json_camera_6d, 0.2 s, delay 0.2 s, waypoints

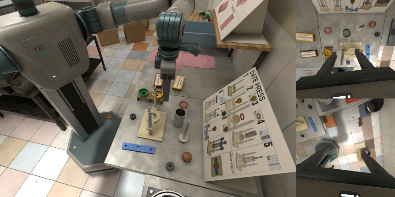R -348 133 206, 3 66 75, -61 61 -51, 128. L 73 -31 604, 4 66 75, -10 75 -66, 72. Base. Camera 1473, -3 -66 -75
{"right": {"position": [-0.348, 0.133, 0.206], "rotation": [0.795, 0.438, -0.420, -0.605, 0.611, -0.510], "gripper": 0.128}, "left": {"position": [0.073, -0.031, 0.604], "rotation": [0.995, 0.047, -0.092, -0.097, 0.747, -0.658], "gripper": 0.072}, "base": [0.000, 0.000, 0.000]}

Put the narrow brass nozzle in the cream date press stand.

{"right": {"position": [-0.349, 0.133, 0.206], "rotation": [0.795, 0.437, -0.421, -0.606, 0.610, -0.512], "gripper": 0.128}, "left": {"position": [0.073, -0.038, 0.673], "rotation": [0.997, -0.076, 0.018, 0.069, 0.746, -0.662], "gripper": 0.072}, "base": [0.000, 0.000, 0.000]}
